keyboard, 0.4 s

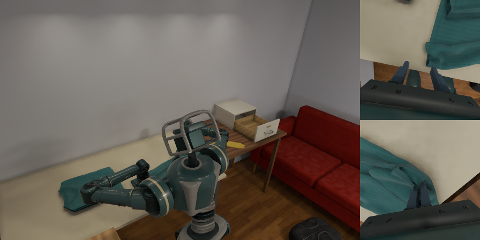R 85 1094 1613, -1 100 -1, 5 1 100, 6. L -167 1071 1088, -1 100 0, 82 0 58, 55. Base. Camera 1944, 2 46 89, 100 -5 0

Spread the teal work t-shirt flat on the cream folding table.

R> d27 r14 s37
